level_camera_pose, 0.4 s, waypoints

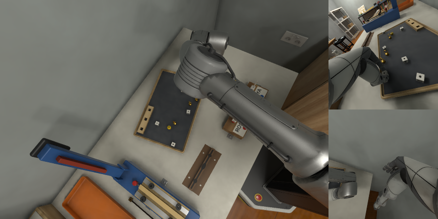R 187 317 533, 0 100 0, -64 0 77, 104, tips 9 -10 133, 25 112 135, 7 113 135, -11 113 131. L 75 755 376, -14 99 2, 16 1 99, 4, tips 16 -35 134, 17 -63 135, 7 -47 78, -11 -44 69. Camera 778, -12 93 34, 99 13 0
R547579383500600500436500577104t500500500i500500500m500500500r500500500 L519689344486599502516501599004t500500500i500500500m500500500r500500500

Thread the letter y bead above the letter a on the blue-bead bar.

L519687344486599502516500599000t501492498i501507498m500500496r500500496
